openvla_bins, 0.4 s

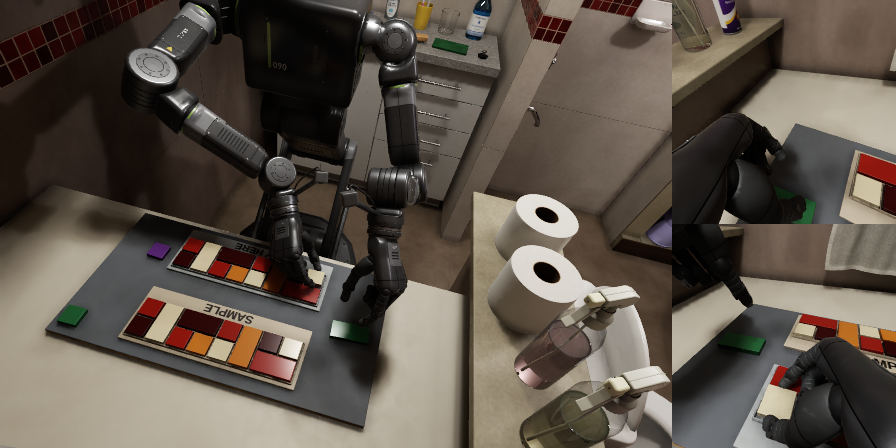R -48 108 829, 44 76 47, -21 60 -77, 19, tips 16 22 125, 15 69 126, 7 43 68, -10 41 61, -21 40 55. L 34 150 698, -52 75 41, -51 -66 56, 26, tips 15 -18 125, 15 -76 126, 7 -44 74, -10 -40 66, -21 -39 60. Base. Camera 1515, 11 -69 -72

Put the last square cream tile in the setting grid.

129 129 128 127 129 129 12 128 127 128 129 127 128 128 128 128 128 129 127 128 128 128 128 128 128 128 128 128 70 128 128 128 128 128 128 128 128 128 128 128 128 128 128 128 128 128 128
